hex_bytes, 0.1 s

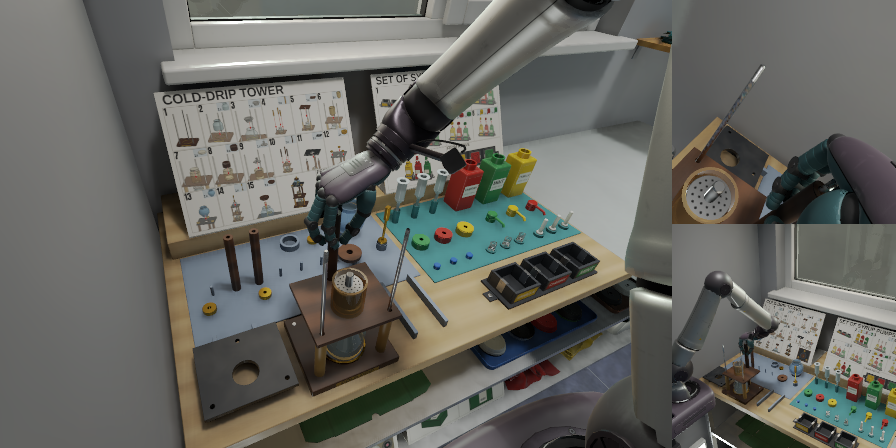R 22 366 419, -12 99 -9, -89 -15 -43, 10, tips 17 35 122, 23 54 124, 6 67 126, -10 40 62, -21 38 54. Base. Camera 1383, 4 63 78, 100 -6 0

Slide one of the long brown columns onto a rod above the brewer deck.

800800800800800800B867FE7F18077F68178028007ED7F880080080080080080D800800800
